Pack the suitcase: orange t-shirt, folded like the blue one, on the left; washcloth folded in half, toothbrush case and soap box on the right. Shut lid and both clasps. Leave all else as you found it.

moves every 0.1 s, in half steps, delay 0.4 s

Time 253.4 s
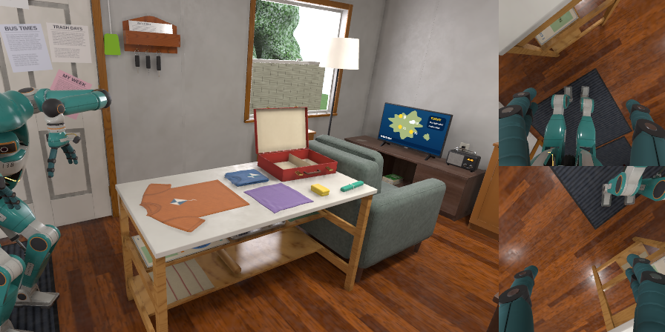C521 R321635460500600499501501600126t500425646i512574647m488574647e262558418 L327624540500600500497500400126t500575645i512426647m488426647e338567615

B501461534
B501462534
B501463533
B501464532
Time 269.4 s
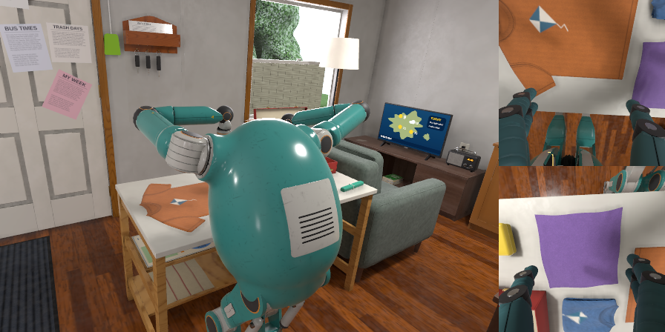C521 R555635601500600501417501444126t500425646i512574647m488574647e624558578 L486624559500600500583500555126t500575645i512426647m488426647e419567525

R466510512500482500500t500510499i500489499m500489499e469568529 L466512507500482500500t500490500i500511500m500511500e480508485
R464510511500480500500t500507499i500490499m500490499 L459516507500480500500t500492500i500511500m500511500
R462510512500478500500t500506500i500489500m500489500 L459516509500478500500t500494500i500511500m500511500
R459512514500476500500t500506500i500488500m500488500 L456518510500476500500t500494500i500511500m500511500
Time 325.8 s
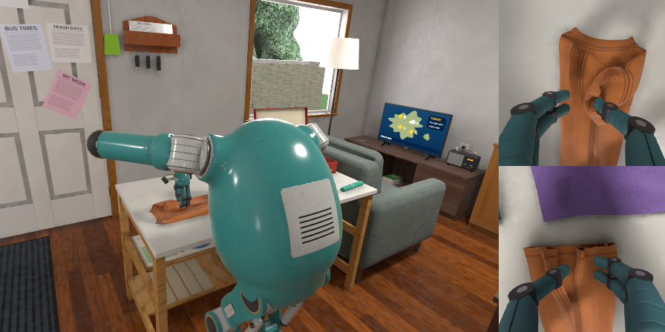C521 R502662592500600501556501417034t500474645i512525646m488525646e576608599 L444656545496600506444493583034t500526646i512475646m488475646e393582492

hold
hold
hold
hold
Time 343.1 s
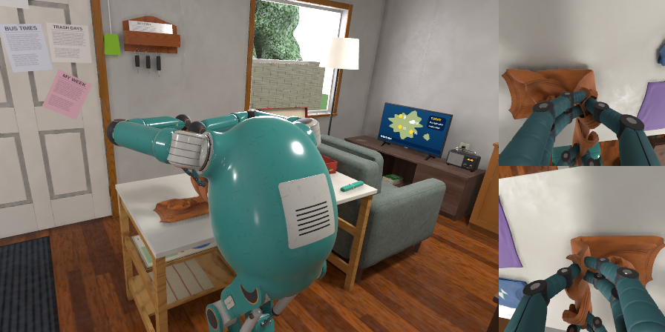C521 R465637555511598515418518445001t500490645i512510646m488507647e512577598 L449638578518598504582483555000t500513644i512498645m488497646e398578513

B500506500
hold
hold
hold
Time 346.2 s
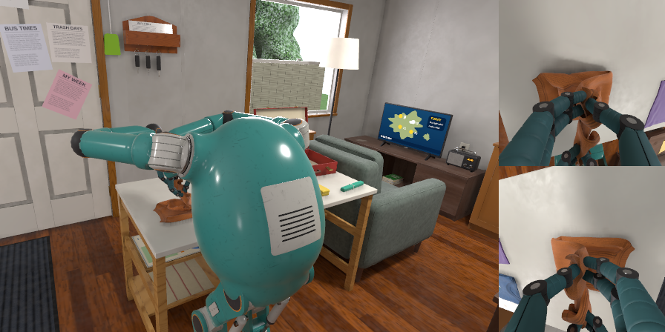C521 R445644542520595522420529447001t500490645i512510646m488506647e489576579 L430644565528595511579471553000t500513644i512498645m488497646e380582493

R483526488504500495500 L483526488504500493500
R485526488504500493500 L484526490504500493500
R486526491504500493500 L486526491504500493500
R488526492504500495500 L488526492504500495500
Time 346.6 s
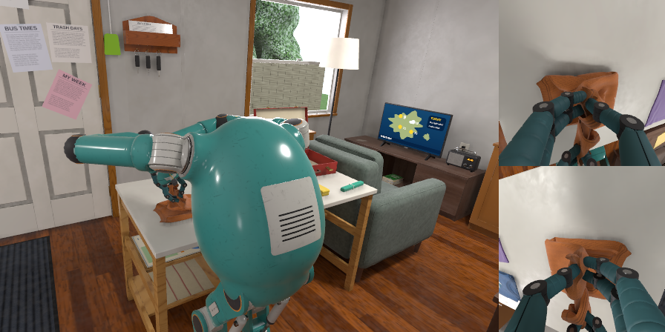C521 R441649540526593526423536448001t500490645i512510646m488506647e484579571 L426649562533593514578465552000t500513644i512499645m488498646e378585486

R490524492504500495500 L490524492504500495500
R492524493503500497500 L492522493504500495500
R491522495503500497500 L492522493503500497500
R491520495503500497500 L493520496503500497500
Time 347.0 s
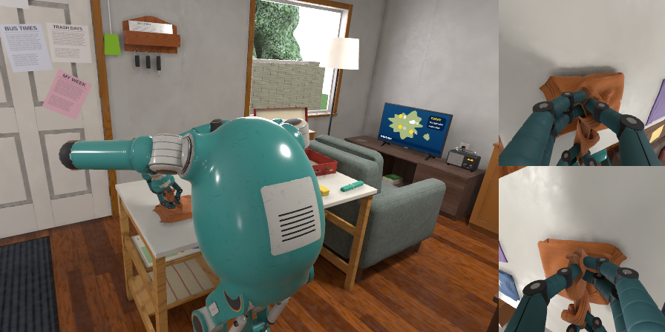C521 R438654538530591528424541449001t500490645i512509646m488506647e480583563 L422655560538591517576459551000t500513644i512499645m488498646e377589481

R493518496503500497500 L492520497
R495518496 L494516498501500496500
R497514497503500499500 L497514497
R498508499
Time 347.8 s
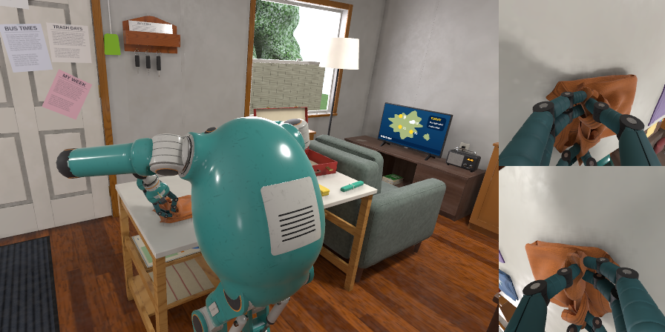C521 R435663536535588532426547451001t500490645i512509646m488506647e476589553 L420663558543588520573453549000t500513644i512499645m488498646e376594476

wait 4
R498498499497500501500t500522488i500486493m500481490 L498500499499500502500t500479489i500514492m500516491
R497498497497500503500t500511494i500495497m500492495 L497500497499500504500t500489494i500503497m500505496
R497498497496500505500t500492499i500511500m500512499 L495498496496500505500t500507499i500483501m500485500
R497498497496500505500t500479501i500520501m500518500 L495498496496500505500t500518501i500478501m500479501
R495498496494500506500t500477501i500521501m500523500 L494498498496500505500t500521502i500472501m500472501
R493498496494500506500i500514501m500518501 L493498496496500507500t500515502i500481501m500480501
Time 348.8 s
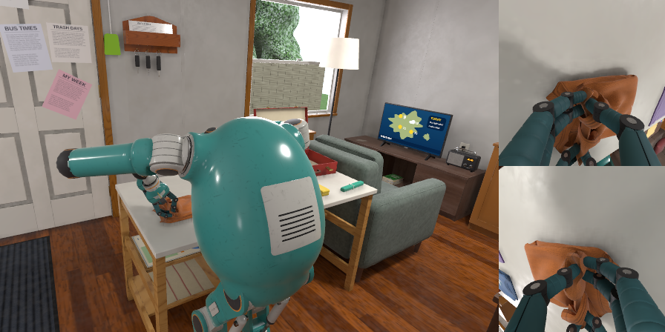C521 R435663536534588532426546451001t500490645i512509646m488506647e476590553 L420663558542588520574454549000t500513644i512499645m488498646e376594476

R493496496496500507500t500494500i500506500m500510500 L493498496496500507500t500506500m500490500
R491496495495500509500 L492496493495500509500t500501500i500497500
R489494494492500510500 L490494492494500513500
R488494492491500514500 L488494492491500514500
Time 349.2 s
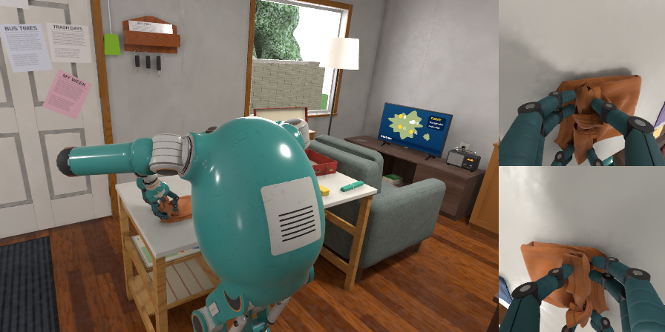C521 R434662534531591529425541449032t500474645i512525646m488521646e477589555 L418663557539590518575458550030t500527645i512479646m488479646e376592477

R488492492490500516500e509488524 L487492494491500514500
R489490494488500515500 L489490494490500516500
R493486496489500513500 L495486496489500513500
R499484497492500512500 L500482500490500511500
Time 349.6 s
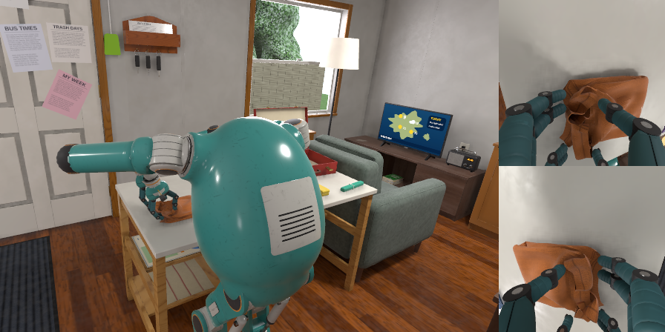C521 R431661533525594524422534447047t500467645i512531646m488531647e478588558 L416662556532594514578466552046t500532645i512469646m488469647e376590478

R501478503494500511500 L502476501492500512500
R503472503492500510500 L502472501494500513500
R504466501492500510500 L503468503494500511500
R503468503495500509500 L505468504493500508500
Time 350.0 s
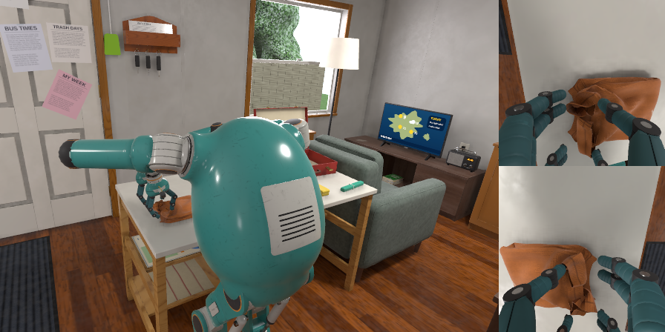C521 R429659532514598517419521445047t500467645i512531646m488531647e480586563 L414660554522597507581478554046t500532645i512469646m488469647e377587481

R503480503496500505500 L504480501
R502494501 L500494500499500502500
hold
hold
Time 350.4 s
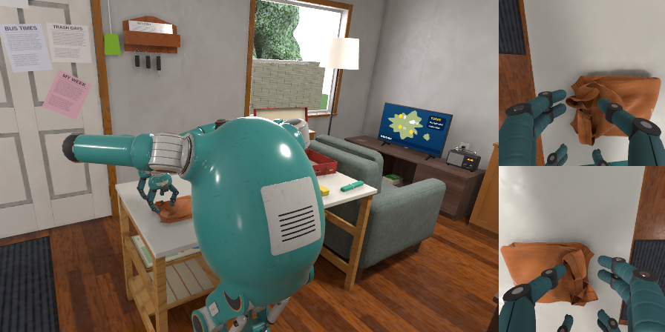C521 R429653532506599512418511444047t500467645i512531646m488531647e484584570 L414654554513599501583488555046t500532645i512469646m488469647e377583485

R509498505 L508496507
R519496513499500502500 L519494513497500501500
R526494517497500503500 L528492518496500505500
R529492520496500505500 L531492521496500505500e514492539
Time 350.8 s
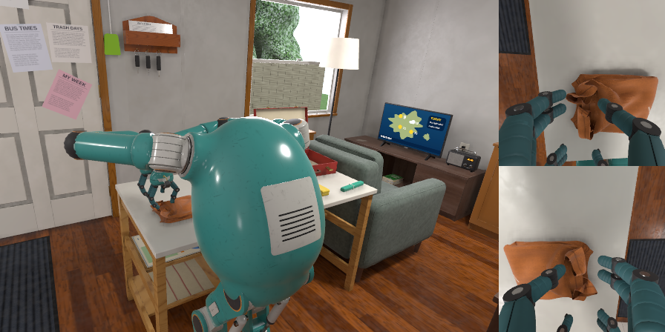C521 R430651532503599510418508444047t500467645i512531646m488531647e485583572 L414652554511599500583491555046t500532645i512469646m488469647e378582487

R532492524496502505500e533490541 L535494522496500505500
R538496526496502505500 L536494523496500505500
R540496526496500505500 L540494526498500506500
R542498527496500505500 L543498528496500507500
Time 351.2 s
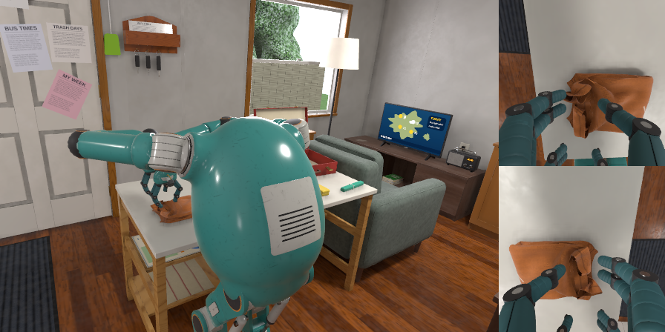C521 R433650534502600509418507444047t500468645i512531646m488531647e488582577 L418650557509600498583493556046t500532645i512469646m488469647e379582491

R543498529496500505500 L545498530496500507500
R547498531496500505500 L545500530496500507500
R545502530496500505500 L545502530496500507500
R543504529496500505500 L545504530496500505500
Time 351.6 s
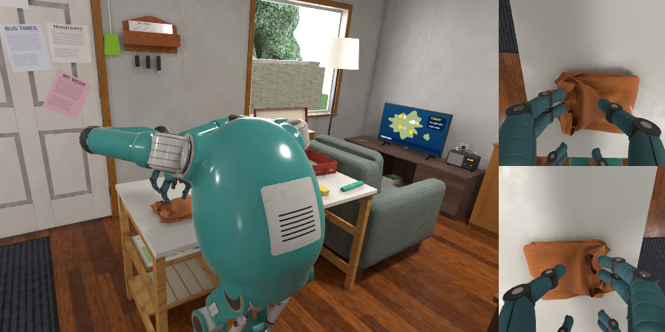C521 R441649539498600506417502444047t500468645i512531646m488531647e496581586 L426649562506600496583498556046t500532645i512469646m488469647e384581501

R543508529496500505500 L545508530497500503500
R543510529 L542510527498500506500
R540512526497500503500e552500522 L540512526498500506500
R536514523496500505500e552500520 L538514526499500504500
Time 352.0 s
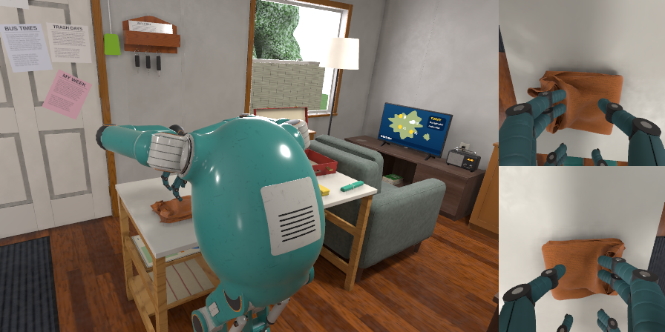C521 R451649546493600504417496444047t500467645i512531646m488531647e508582595 L436649568500600492583504556046t500532645i512469646m488469647e392582513

R533514522 L533516522499500504500
R531516521499500502500 L530516519499500504500
R524512517499500504500 L524512517499500502500
R520510511 L519510513499500502500
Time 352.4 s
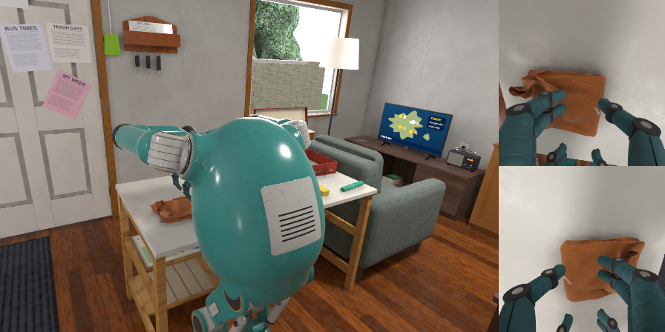C521 R460651552490599501417492444047t500468645i512531646m488531647e520583601 L445651575497599489583509556046t500532645i512469646m488469647e402583522

R510506508 L512506508
R503502503
hold
hold
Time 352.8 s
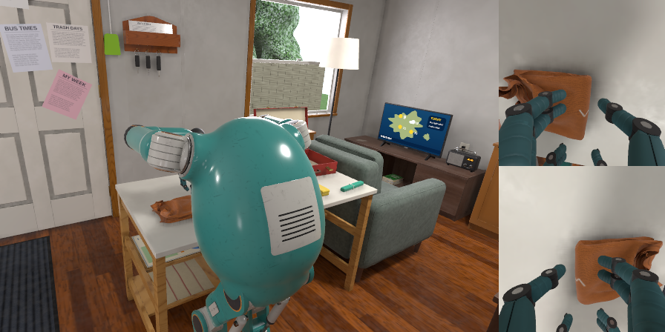C521 R466654557487599500418489444047t500467645i512531646m488531647e530584604 L451654579494599488582512555046t500532645i512469646m488469647e409585527

R498506499t500502500i500499500m500498500 L499506497t500498500i500501500m500502500
R496514499t500510498i500493499m500492499 L497514497t500490498i500507499m500508499
R495520496t500503500i500498500m500498500 L495520496t500496500i500502500m500503500
R493524496t500511497i500491498m500491498 L493524496t500488497i500510498m500509498
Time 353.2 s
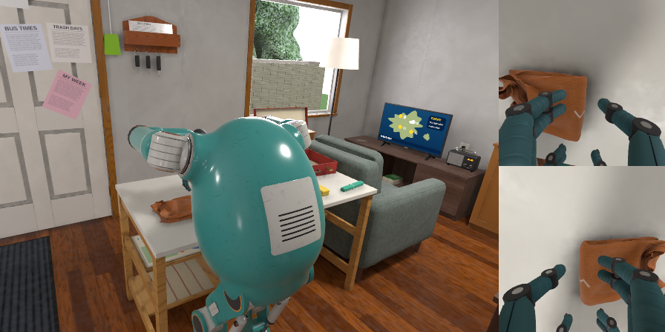C521 R468654558486599500418489444047t500468645i512531646m488531647e532584605 L453655580494599488582512555046t500532645i512469646m488469647e411585529

R491526497t500497501i500500501m500501501 L493526496t500503501i500499501m500498501
R491526497t500497501i500501501 L493528496
R493526496m500504501 L494526494m500496501
R493526496 L496524494
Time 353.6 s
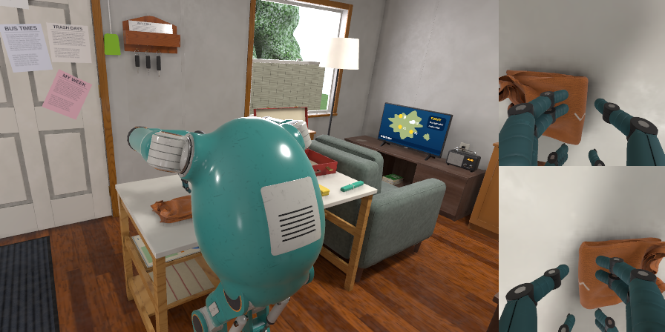C521 R467657557487599500418489444037t500473645i512528646m488527646e531586604 L452658579494599488582512555036t500526644i512473646m488474646e411587528

R493520496 L495520496
R495514496 L497516497
R498508499 L498510499
R500504500 L498504499
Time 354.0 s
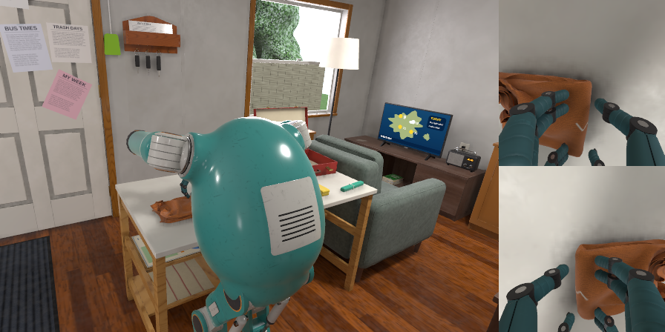C521 R465663556487599500418489444038t500472645i512527647m488527647e529590603 L451664578494599488582512555038t500528645i512473647m488473647e410590527

hold
hold
hold
R500502500 L500502500
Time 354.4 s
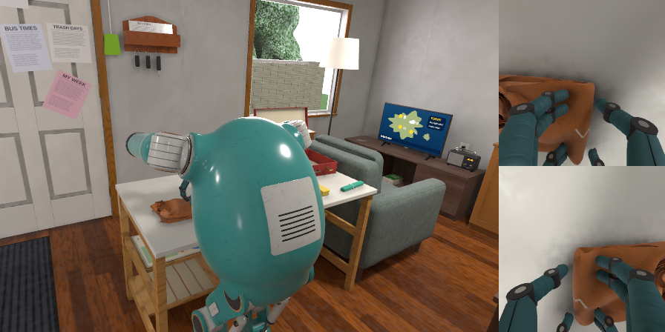C521 R464666556487599500418489444039t500471646i512527647m488528647e528592602 L450667578494599488582512556039t500529645i512472647m488473647e410592526

R500504500 L500506500
R498504499 L500508500i500499500
R498504499 L500506500
L501506498m500499500
R500502500
R500502500 L498504499i500499500
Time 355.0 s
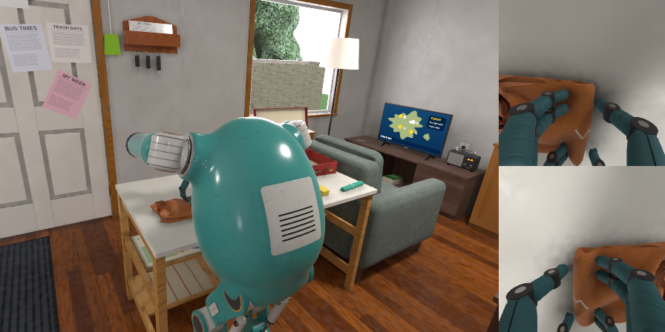C521 R464667556487599500418489444039t500471646i512527647m488528647e528593602 L450668578494599488582512556039t500529645i512472647m488473647e410592526

R500504500 L498504499
hold
R500502500 L500506500i500498500
R498504499
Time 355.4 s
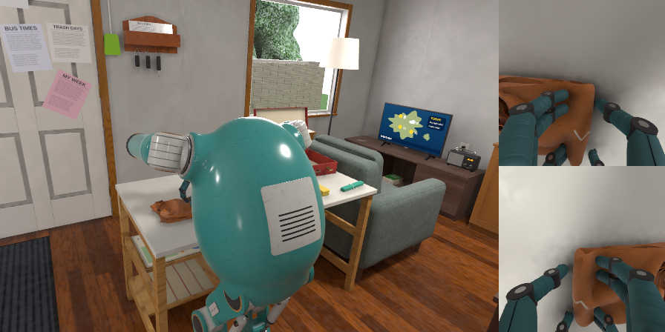C521 R464667556487599500418489444039t500471646i512527647m488528647e528593602 L450669577494599488582512555039t500529645i512472646m488473646e410593526

Ri500501500
L499504497m500499501
Li500499501
L498504499
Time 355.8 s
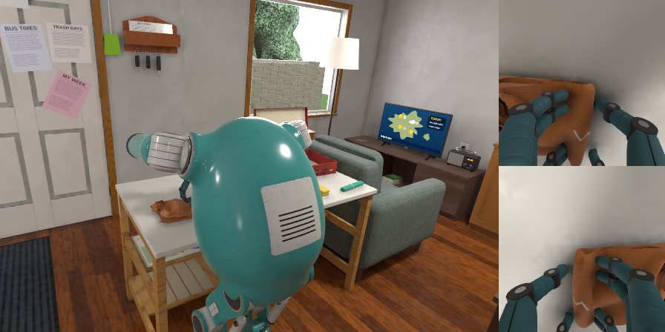C521 R464668556487599500418489444039t500471646i512527647m488528647e528593602 L450669578494599488582512555039t500529645i512472646m488473646e410593526

hold
Rt500504500i500496500m500496500 Lt500496500i500502501m500503500
Rt500505500i500495500m500495500 Lt500495500i500504500m500505500
Rt500505500i500495500m500495500 Li500504500m500505500
Rt500505500i500495500m500495500 Lt500495500i500505500m500505500
Rt500505500i500495500m500495500 Lt500495500m500505500
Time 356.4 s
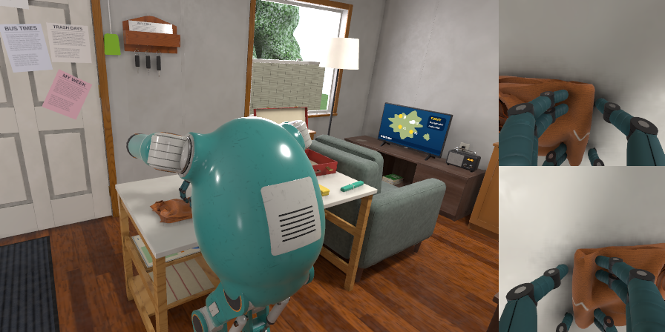C521 R464668556486599500418489444039t500471646i512528647m488528647e528594602 L450669578493599488582512555039t500529645i512472646m488472647e410593526

R501502503t500505500i500495500m500495500 Lt500495500i500504500m500505500
Rt500505500i500495500m500495500 Lt500495500i500505500m500505500
R499504502t500505500i500495500m500495500 Lt500495500m500506500
R500506500t500505500i500494500m500495500 Lt500495500i500505500
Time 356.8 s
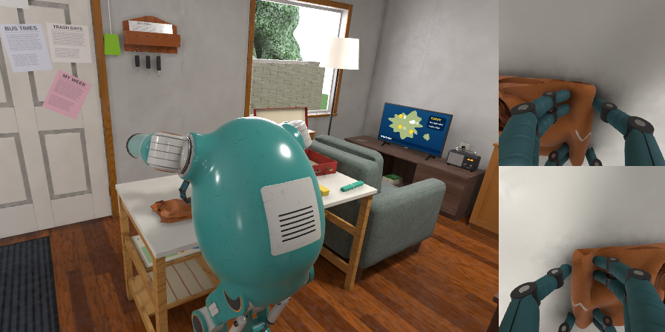C521 R464668555486599500418488444028t500477646i512523647m488522647e528594602 L450669577493599488582513555030t500523645i512476646m488476647e410593526

Rt500505500i500494500m500494500 Lt500495500i500505500m500506500
Rt500506500i500494500m500494500 Lt500495500i500505500m500507499
Rt500506499i500493499m500494499 Lt500495500i500506500
Rt500507499i500493499m500493499 Lt500495500m500502499
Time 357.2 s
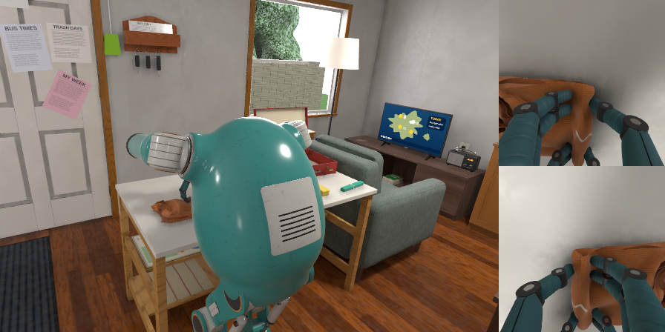C521 R464668556486599500418488444019t500483646i512519647m488518647e528594602 L450669577493599487582513555022t500517645i512478647m488478647e410593526

Rt500507499i500493499m500493499 Lt500494499i500506499
Rt500502499i500498499 Lt500494499i500501499
Rt500506497i500495498m500495498 Lt500494499
R501506503t500516493i500487495m500488495 Lt500496500m500501500
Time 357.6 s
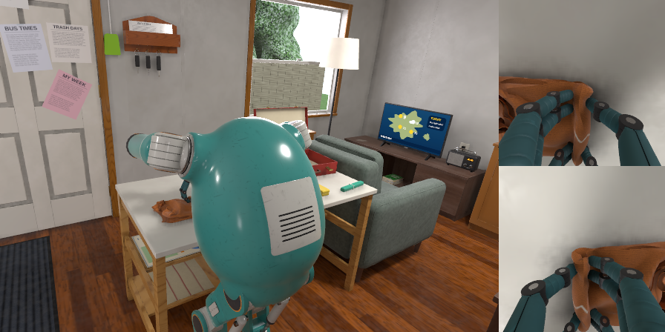C521 R464668555486599500418488444012t500486646i512516647m488514647e528594602 L450669577493599487582513555016t500513646i512480647m488481647e410593526

Rt500524488i500481492m500481491 L500504500t500491496i500509498m500508498
Rt500525486i500479491m500479490 Lt500483490i500517495m500515495
L500506500t500476485i500523492m500521492
Lt500479487
R502506501m500480491
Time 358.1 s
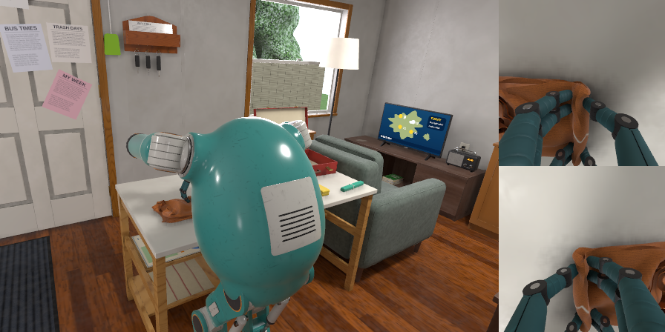C521 R464668556486599500418488444006t500489646i512514647m488512647e528594602 L450669577493599488582513555013t500509646i512479647m488479647e410593526

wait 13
R502508501
R502506501
hold
hold
hold
hold
hold
R499496497 L498494499
